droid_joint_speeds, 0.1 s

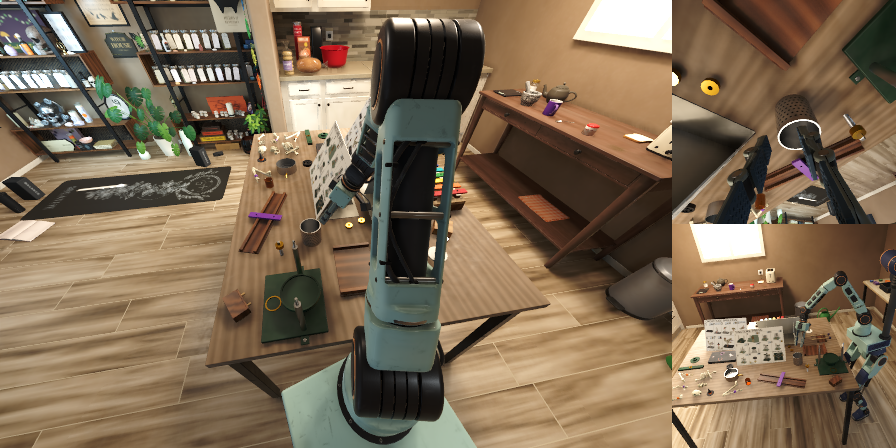R joints 27 27 2 111 41 36 -96, 539 -115 945, 36 28 -89, -62 79 0, 39. Torso joints 355. Base. Camera -7 101 1493, 64 -29 -71, -42 -91 0

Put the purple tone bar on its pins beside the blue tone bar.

[-0.34, 0.35, 0.06, -0.54, -0.19, 0.07, 0.29, 0.72, 0.000, 0.000, 0.000, 0.00]
